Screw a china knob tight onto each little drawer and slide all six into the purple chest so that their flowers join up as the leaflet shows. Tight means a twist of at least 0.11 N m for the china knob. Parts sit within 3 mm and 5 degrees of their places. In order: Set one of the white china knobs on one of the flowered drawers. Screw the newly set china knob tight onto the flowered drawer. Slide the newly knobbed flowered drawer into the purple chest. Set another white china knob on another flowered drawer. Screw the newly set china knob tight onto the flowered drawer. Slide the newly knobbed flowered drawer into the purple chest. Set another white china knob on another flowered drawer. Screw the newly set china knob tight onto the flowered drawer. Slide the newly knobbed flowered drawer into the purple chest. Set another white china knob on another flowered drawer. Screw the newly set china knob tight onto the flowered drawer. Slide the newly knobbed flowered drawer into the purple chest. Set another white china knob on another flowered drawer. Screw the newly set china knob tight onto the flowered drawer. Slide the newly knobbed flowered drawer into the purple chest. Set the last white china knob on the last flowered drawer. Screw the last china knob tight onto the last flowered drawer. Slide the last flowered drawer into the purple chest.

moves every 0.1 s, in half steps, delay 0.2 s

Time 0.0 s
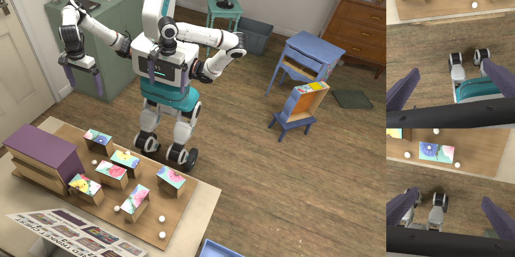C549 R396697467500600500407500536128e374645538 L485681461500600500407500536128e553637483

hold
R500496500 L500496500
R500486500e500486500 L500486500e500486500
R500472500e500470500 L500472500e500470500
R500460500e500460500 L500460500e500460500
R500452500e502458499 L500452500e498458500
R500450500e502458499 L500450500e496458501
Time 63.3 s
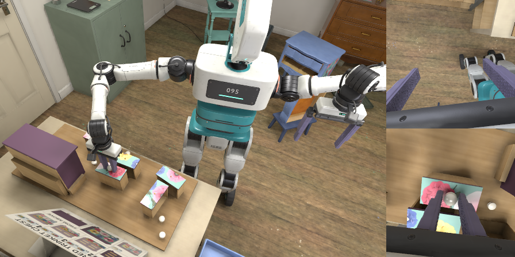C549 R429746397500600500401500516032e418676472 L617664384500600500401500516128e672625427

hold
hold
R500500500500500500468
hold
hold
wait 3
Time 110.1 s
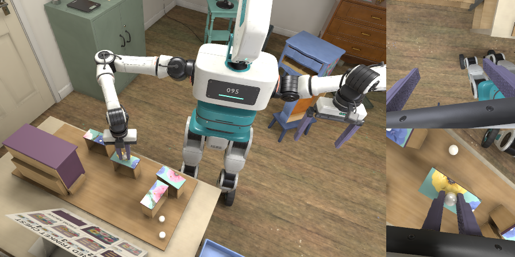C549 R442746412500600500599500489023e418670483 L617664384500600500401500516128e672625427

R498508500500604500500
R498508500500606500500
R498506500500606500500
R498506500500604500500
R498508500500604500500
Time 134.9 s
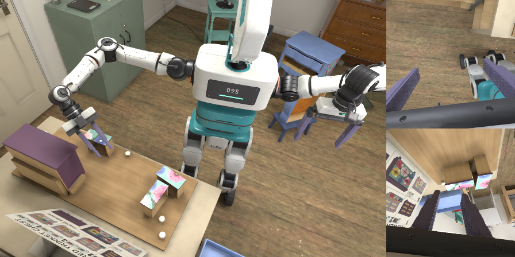C549 R438714391559575472567474570042e418670482 L617664384500600500401500516128e672625427

R595518430496454542500
R593524429486454540500
R591528427479456536500
R591540429480464532500
R588550430485476529500
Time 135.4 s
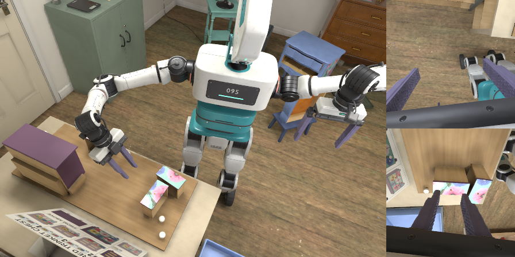C549 R462719374537592489542493590042e425682449 L617664384500600500401500516128e672625427

R579566436494494527500
R569582444502512525500
R553596459511522523500
R537604472516528520500
R522596487515528514500
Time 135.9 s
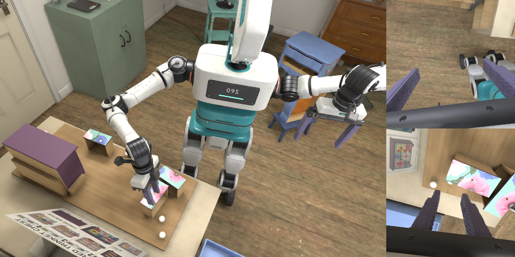C549 R484737357512598487533508594042e441689426 L617664384500600500401500516128e672625427

R509582496514522510500
R502566500511516505500
R500550502506510501500
R498536501
R500526500
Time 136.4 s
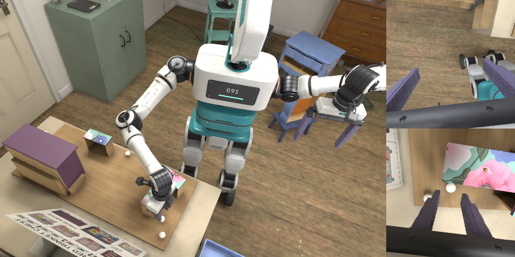C549 R488760354500600500551500586042e452695419 L617664384500600500401500516128e672625427

R500522500
R500518500
R500510500
hold
hold
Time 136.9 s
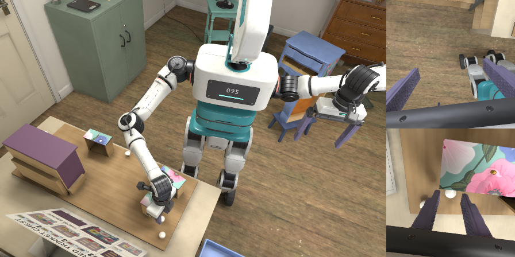C549 R488765354500600500551500586042e452698420 L617664384500600500401500516128e672625427

R498518501
R495534503
R498534501
R498524500
R500516500
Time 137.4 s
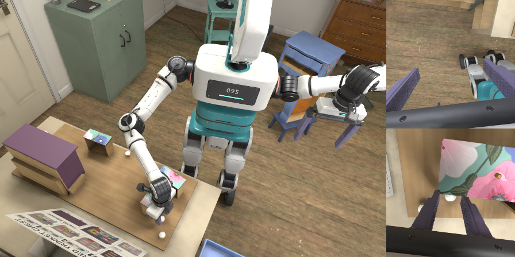C549 R487771354500600500551500586042e453700421 L617664384500600500401500516128e672625427

R500510500
hold
hold
R500500500500500500460
R500500500500500500460
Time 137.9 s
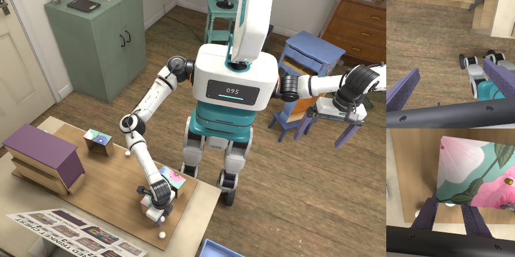C549 R487774354500600500551500586042e453700421 L617664384500600500401500516128e672625427

R500500500500500500460
R500498500500500500460
hold
R500500500
hold
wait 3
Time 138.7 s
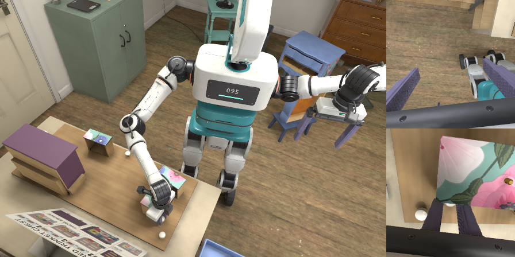C549 R487774354500600500551500586023e453700421 L617664384500600500401500516128e672625427

R500484500
R500464500500494500500
R500436500500476500500
R500412500500456500500
R500400502502430500500
R501400506502408500500
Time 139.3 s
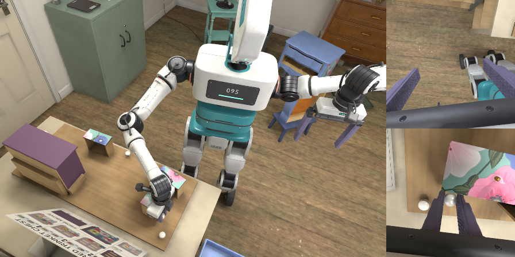C549 R487760354500600499535501594023e450695420 L617664384500600500401500516128e672625427

R502406509500398500500
R502410511500396500500
R504414517502396500500
R507418524502396500500e488446499
R509428539500396500500e477442511
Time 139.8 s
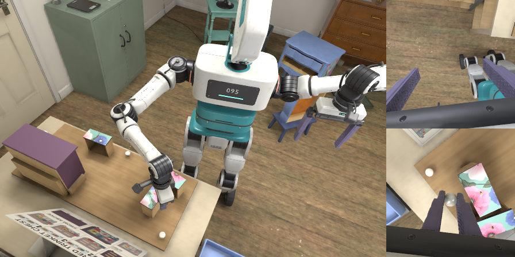C549 R488734357500600500444500583023e447681418 L617664384500600500401500516128e672625427

R509446556500396500500e471448520
R513482569502398500500
R515516575502398500500
R515540577502400500500
R515552575502406500500
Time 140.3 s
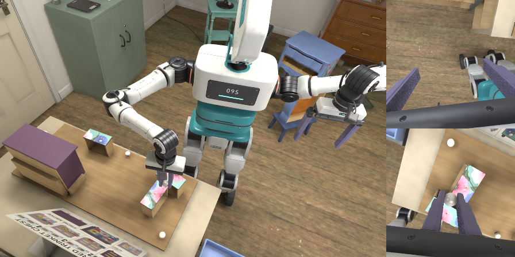C549 R491724373500600499400500497023e438672425 L617664384500600500401500516128e671625427

R515554567502428500500
R512548554502452500500
R507540541502472499500
R506532528500486498500
R502526517500494500500
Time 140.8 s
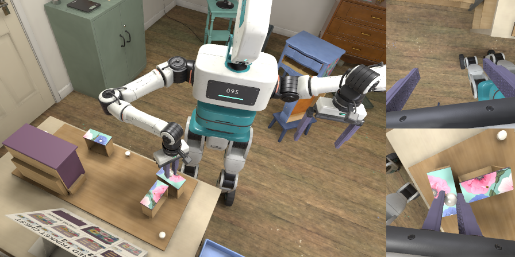C549 R494737389500600500419500441023e433678432 L617664384500600500401500516128e671625427

R503520507
R501512502
hold
hold
hold
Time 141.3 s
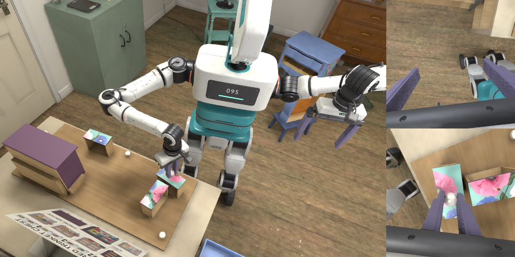C549 R495742392500600500421500439023e433680433 L617664384500600500401500516128e671625427

R498504500
R496510499
R498512500
R500510500
R500508500
R500508500
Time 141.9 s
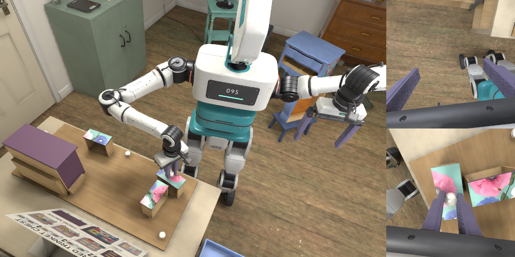C549 R494745392500600500421500439023e432681434 L617664384500600500401500516128e671625427

R500508500
R500508500
R500506500
hold
hold
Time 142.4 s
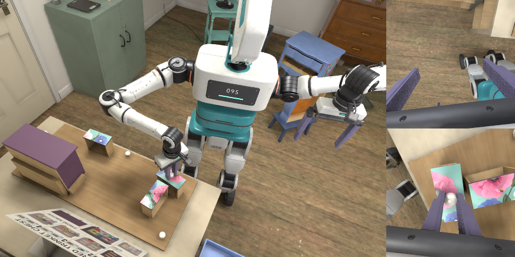C549 R495746392500600500421500439023e432682434 L617664384500600500401500516128e671625427

R500504500500516500500
R500506500500536500500
R500506502500564500500
R500506502500592500500
R500506502500604500500
R500506500500606498500
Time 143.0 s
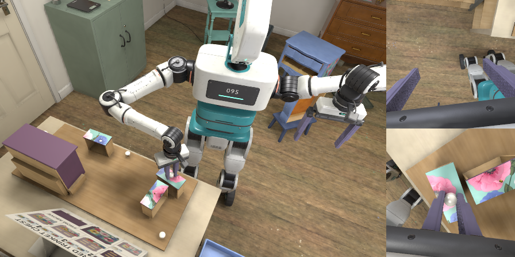C549 R495746392500600500404500472023e433683434 L617664384500600500401500516128e671625427

R500506500500606498500e501504502
R500506502500606500500
R500506502500606500500
R502506500500606498500
R502506500500608498500
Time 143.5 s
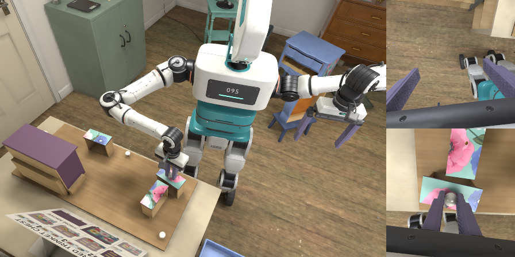C549 R494746392499600500432500573023e433685434 L617664384500600500401500516128e672625427

R502506500500608500500
R502506500500606500500
R502506500500606498500
R502506500499606498500
R502506499500606500500
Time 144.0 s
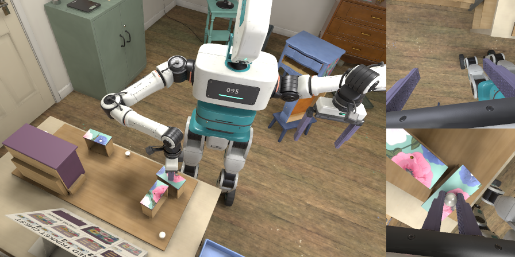C549 R494746392500600500526500597023e434688435 L617664384500600500401500516128e672625427

R500506498500606500500
R500506498500606500500
R500506498500608500500e502506500
R500506498500608500500
R500506500500606500500
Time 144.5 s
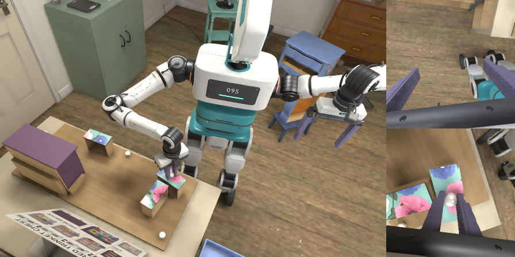C549 R495746392500600500596500529023e434690435 L617664384500600500401500516128e672625427

R500506500500606500500
R499506498500606500500
R499506498500606500500
R498506500500608502500
R498506500500604502500e498494500
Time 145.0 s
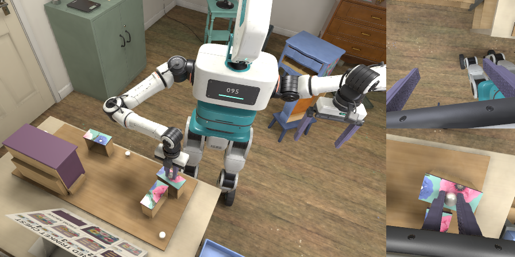C549 R495746392501600500582500443023e435693436 L617664384500600500401500516128e672625427

R498506500500584500500
R498506500500560500510
R498506500500534500509
hold
hold
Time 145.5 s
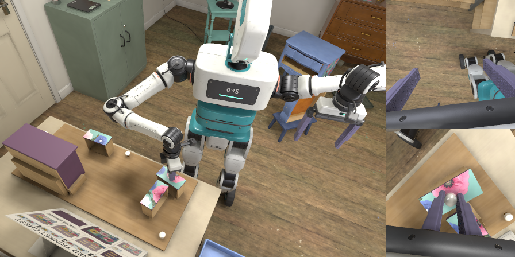C549 R495746392500600500519500402023e435693436 L617664384500600500401500516128e672625427

hold
hold
R500498500500496500500
R500498500500474500500
R500498500500446500500
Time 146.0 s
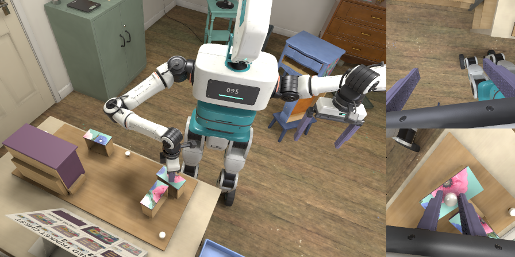C549 R494747392500600500519500402032e435694436 L617664384500600500401500516128e672625427

R500498500500422500500
R500500500500404500500
R500500500500398500500
R500498500500396500500
R500498500500396500500
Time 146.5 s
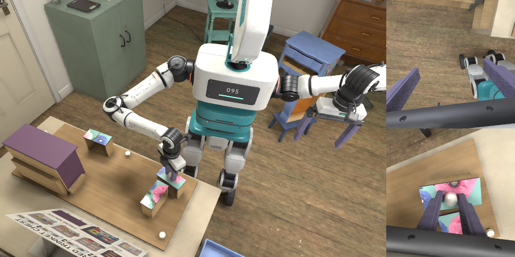C549 R494747392500600500575500434032e435691435 L617664384500600500401500516128e672625427

R500498500500396500500e494484499
R502498500500396500500
R500500500500396500500
R500500500500396500500
R500500500500396500500
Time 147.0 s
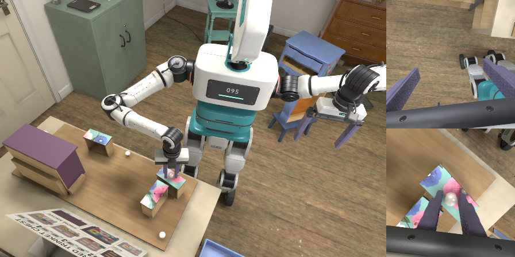C549 R495746392500600500593500538032e434688435 L617664384500600500401500516128e672625427

R500500500500396498500
R500500500500396498500
R500500500500396500500
R500500500500396500500
R500500500500396500500
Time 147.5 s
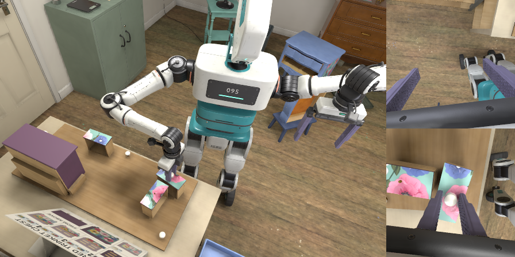C549 R494746392500600500518500598032e433686435 L617664384500600500401500516128e672625427

R500500500500396500500
R500500500500396500500
R500500500500396500500e499486498
R500500500500396500500
R500500500500396500500
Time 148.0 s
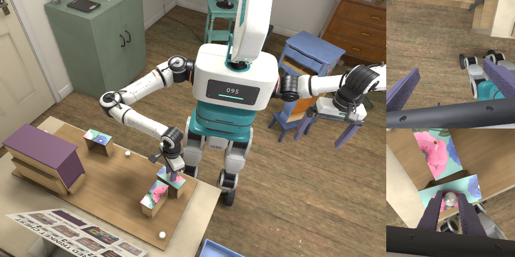C549 R495746392500600500427500568032e433683434 L617664384500600500401500516128e672625427

R500500500500396500500
R500500500500400500500
R500500500500422500500
R500500500500446500500
R500500500500472500500
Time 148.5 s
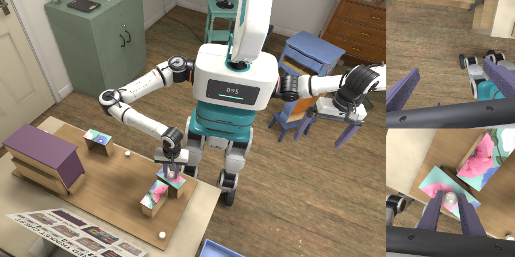C549 R495746392500600500401500483032e432681434 L617664384500600500401500516128e672625427

hold
hold
R500500500500500500468
hold
hold
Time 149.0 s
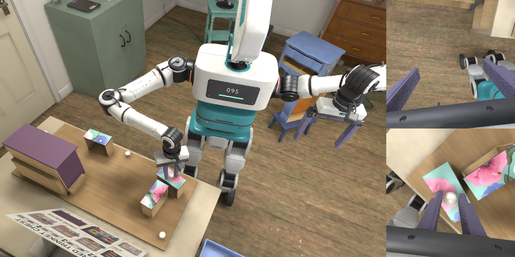C549 R495746392500600500404500471032e432681434 L617664384500600500401500516128e672625427

hold
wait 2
R500504500500516500500
R500506500500536500500
R500506500500566500500
R500506500500594500500
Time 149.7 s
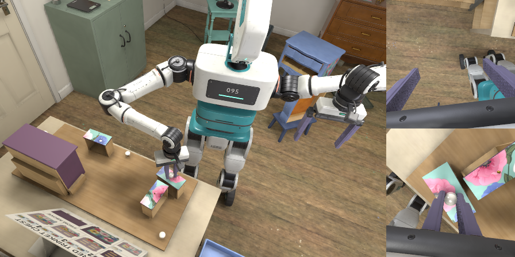C549 R495746392500600500402500479023e432682434 L617664384500600500401500516128e672625427

R500506500500604500500
R500506500500606500500e500506502
R498506500500608500500
R498506500500608500500
R498506500500606500500
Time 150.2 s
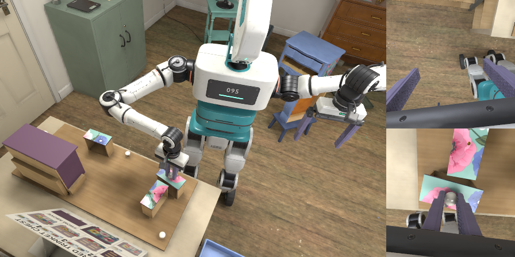C549 R495746392500600500423500564023e433683434 L617664384500600500401500516128e672625427

R498506501500606500500
R498506501502608500500
R500506502502608500500
R500506502500606500500
R500506502500606500500e500504502
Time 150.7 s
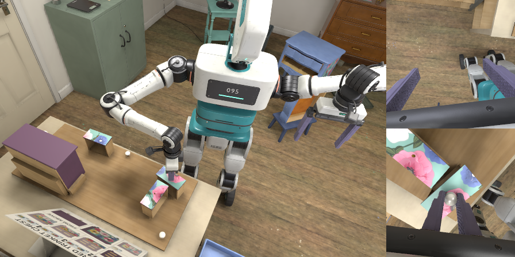C549 R495746392500600500524500597023e433686435 L617664384500600500401500516128e672625427

R500506502502608500500
R500506502502608500500
R500506502500606500500
R500506502500606500500
R500506502500608498500
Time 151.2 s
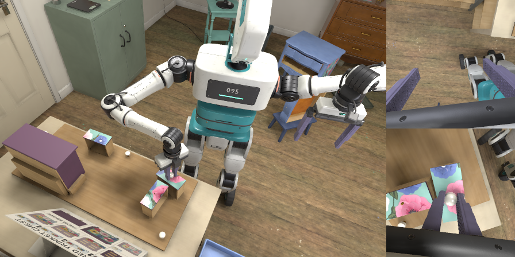C549 R495746392500600500595500531023e434688435 L617664384500600500401500516128e672625427

R500506502500608498500
R501506502500608500500
R501506502500606500500
R501506502500606498500
R501506502500604498500
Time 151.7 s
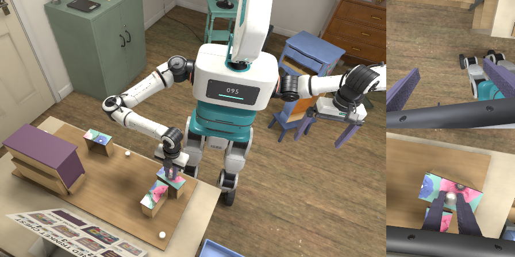C549 R494746392499600499576500435023e435692435 L617664384500600500401500516128e672625427

R501506502500584498500
R501506502500560498510e500502502
R501506502500534500509
hold
hold
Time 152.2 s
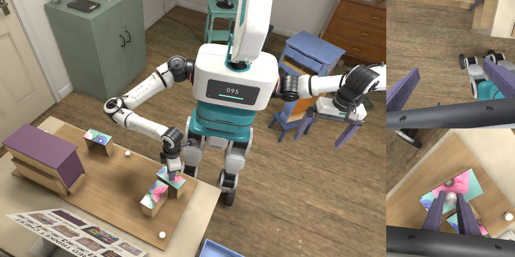C549 R494746392500600500520500402023e435693435 L617664384500600500401500516128e672625427

R500504500
hold
R500500500500496498500
R500500500500474498500
R500498500500446500500
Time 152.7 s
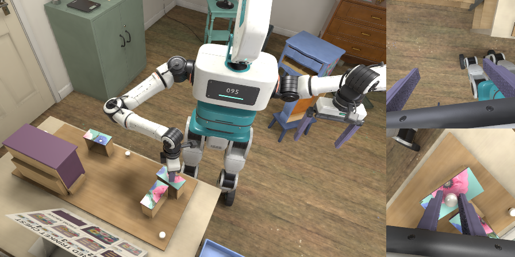C549 R495747392500600500518500402032e435693436 L617664384500600500401500516128e672625427

R500498500500422502500
R500498500500404500500
R500498500500396500500
R500498500500396500500
R500498500500396500500
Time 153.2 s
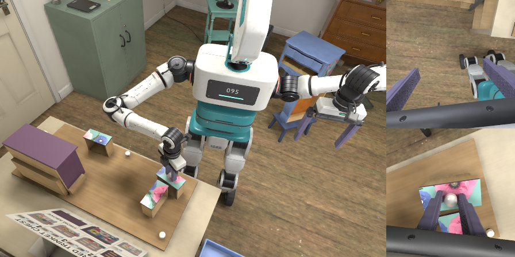C549 R495747392500600500582500443032e434691435 L617664384500600500401500516128e672625427

R500498500500396500500
R500500500500396500500
R500500500500396500500
R500500500500396500500
R500500500500396500500
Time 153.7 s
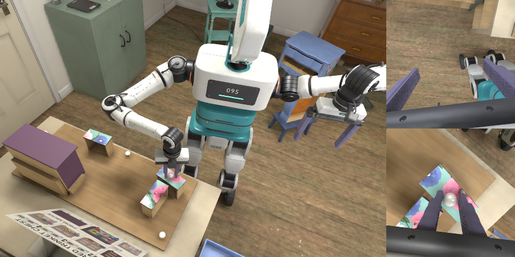C549 R495746392500600500596500529032e434688435 L617664384500600500401500516128e672625427

R500500500500396498500
R500500500500398498500
R498500500500398500500
R500500500500396500500e499486498
R500500500500396500500
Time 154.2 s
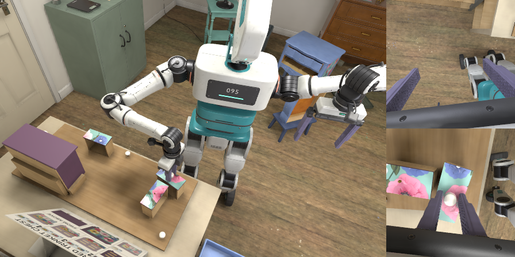C549 R495746392500600500528500596032e433686435 L617664384500600500401500516128e672625427

R500500498500396500500
R500500500500396500500
R500500500500396500500
R500500500500396500500
R500500500500396500500
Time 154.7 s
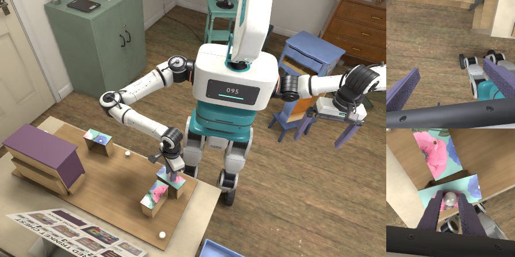C549 R494746392500600500434500575032e433684434 L617664384500600500401500516128e672625427

R500500500500396500500
R500500500500400500500
R500500500500420500500
R500500500500446500500
R500500500500472500500
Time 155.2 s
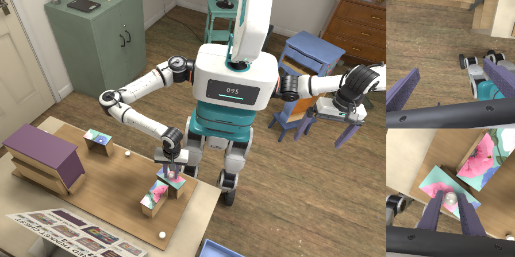C549 R495746392500600500401500483032e432682434 L617664384500600500401500516128e672625427

hold
hold
R500500500500500500468
hold
hold
hold
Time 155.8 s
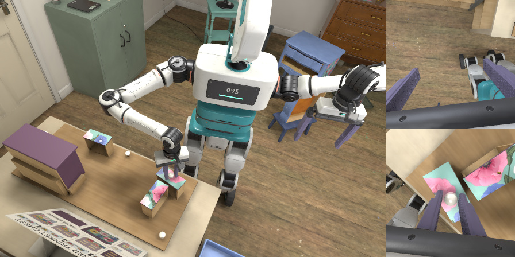C549 R495746392500600500404500470024e432682434 L617664384500600500401500516128e672625427

hold
hold
R500502500500516502500
R500506500500536502500
R500506500500566500500e500500500
R500506500500592500500
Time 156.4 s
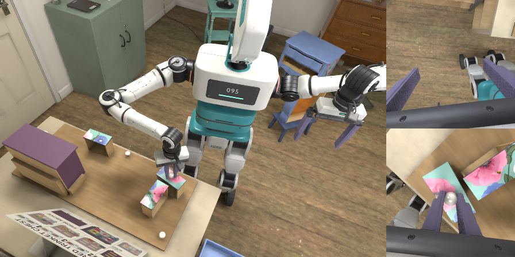C549 R495746392500600500402500479023e433682434 L617664384500600500401500516128e672625427

R500506502500604500500
R500506502500608500500
R500506502502608500500
R500506502502606500500
R500506502500606500500
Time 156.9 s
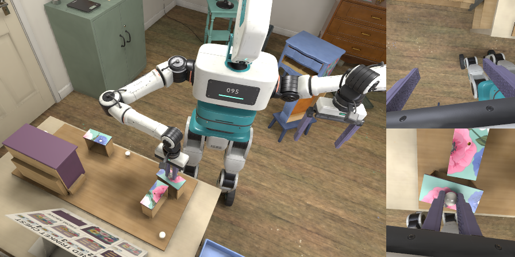C549 R495746392500600500423500564023e433684434 L617664384500600500401500516128e672625427

R500506502502608500500
R498506501502608500500
R500506502500606500500
R500506502502606500500
R500506502502608500500e500504500
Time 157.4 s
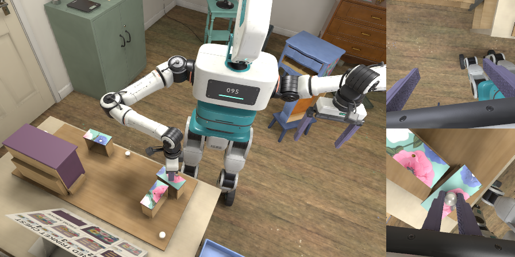C549 R495746392500600499514501599023e433686435 L617664384500600500401500516128e672625427

R499506504500608500500
R499506504500608498500
R499506504502608499500
R500506502502606499500
R500506502502606500500
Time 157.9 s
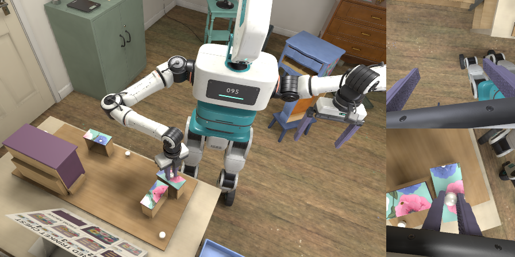C549 R495746392500600500595500530023e434688435 L617664384500600500401500516128e672625427

R500506502500608500500
R500506502500608498500
R500506502500606498500
R500506502500606498500
R500506502500604498500
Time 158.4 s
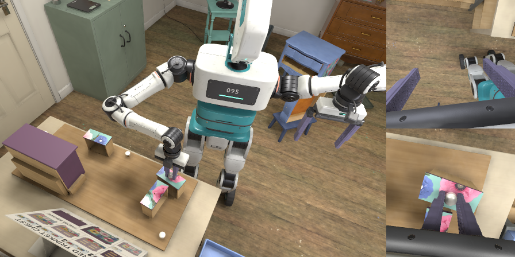C549 R495746392500600500576500435023e435692435 L617664384500600500401500516128e672625427

R500506500500586500500
R500506500500560500510
R500506500500532500509
R500506500500512500500
hold
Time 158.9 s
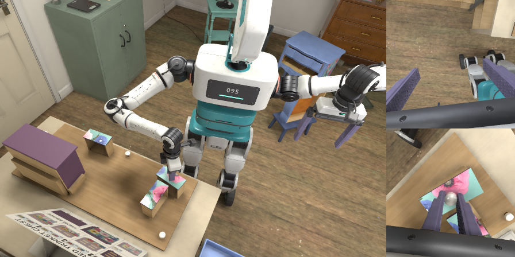C549 R494746392500600500520500402023e436694436 L617664384500600500401500516128e672625427

R500500500500496500500
R500498502500472500500
R500498500500446500500
R500498500500422500500
R500498500500404500500
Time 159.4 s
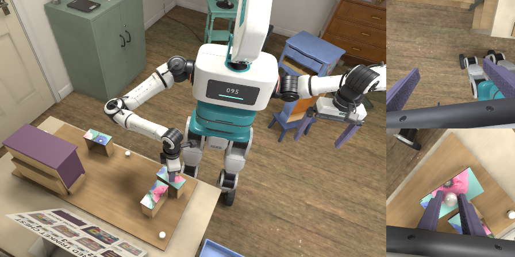C549 R494747392500600500532500405032e435694436 L617664384500600500401500516128e672625427

R500498500500398500500e492478498
R500498500500396500500
R500498500500396500500
R502500500500396498500
R500500500500396498500
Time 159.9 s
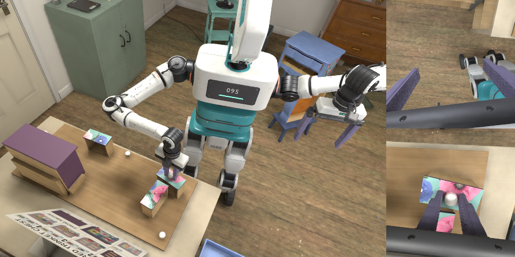C549 R494747392499600500595501469032e434690435 L617664384500600500401500516128e672625427

R498500500500396500500
R500500500500396500500
R500500500500396500500
R500500500500396500500
R500498500500396500500
